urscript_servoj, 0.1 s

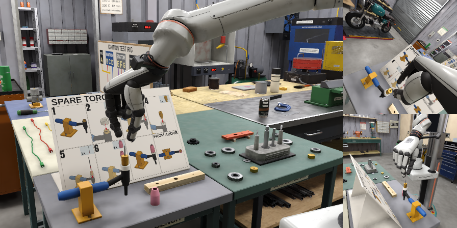R joints -61 6 102 -41 45 32, 405 516 206, 6 1 -100, 82 57 6, 9, tips 22 44 177, 22 86 179, 9 62 103, -14 56 89, -31 56 82. Torso joints 462. Base. Camera -367 674 459, 91 -34 -25, -35 -94 1
servoj([-1.0632, 0.1016, 1.7875, -0.7109, 0.7790, 0.5558])
rq_move(239)
set_thumb([0.022, 0.044, 0.177])
set_index([0.022, 0.086, 0.179])
set_middle([0.009, 0.062, 0.103])
set_ring([-0.014, 0.056, 0.089])
set_little([-0.031, 0.056, 0.082])
set_torso([0.462])
set_base([0.000, 0.000, 0.0000])

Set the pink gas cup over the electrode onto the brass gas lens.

servoj([-1.0513, 0.0935, 1.7934, -0.6656, 0.7511, 0.4992])
rq_move(244)
set_thumb([0.022, 0.047, 0.177])
set_index([0.022, 0.086, 0.178])
set_middle([0.008, 0.062, 0.104])
set_ring([-0.014, 0.056, 0.092])
set_little([-0.030, 0.056, 0.083])
